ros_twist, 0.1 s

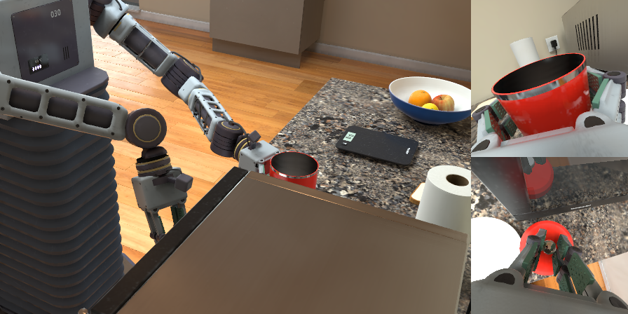R 715 -343 111, 40 -22 -89, -49 -87 -1, 23. L 834 -19 111, 94 -33 -8, -33 -94 -1, 106. Camera 1134 -982 753, -37 78 -50, 89 45 4

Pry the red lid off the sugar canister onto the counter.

right_twist: {linear: {x: 0.007, y: -0.105, z: -0.108}, angular: {x: 0.00, y: 0.00, z: 0.00}}
right_gripper: {position: 0.000}
left_twist: {linear: {x: 0.000, y: 0.000, z: 0.000}, angular: {x: 0.00, y: 0.00, z: 0.00}}
left_gripper: {position: 0.097}
